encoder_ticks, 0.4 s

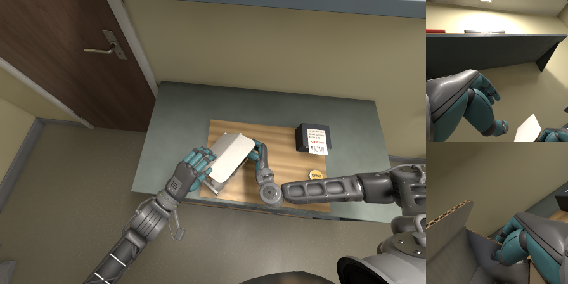R joints 14 59 -79 118 125 76 7, 417 -221 135, 82 45 -35, 51 -86 7, 0, tips 14 41 124, 23 52 126, 5 52 124, -10 44 56. L joints 1 40 -50 127 10 4 29, 346 -61 292, 32 -83 -45, -38 33 -86, 44, tips 15 -17 124, 21 -76 125, 4 -76 126, -12 -77 121. Torso joints 476. Base. Camera 213 -20 815, 35 -13 -93, -36 -93 0
2207,2714,1149,3394,3471,2914,2133,0,14,41,124,23,52,126,5,52,124,-10,44,56,2065,2502,1474,3495,2158,2098,2373,44,15,-17,124,21,-76,125,4,-76,126,-12,-77,121,476,0,0,2048

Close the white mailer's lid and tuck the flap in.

2206,2713,1148,3395,3470,2914,2132,0,19,74,106,18,31,116,5,37,115,-10,44,56,2252,2409,1345,3399,2208,2003,2433,44,15,-17,124,20,-76,126,4,-76,126,-13,-76,122,476,0,0,2048
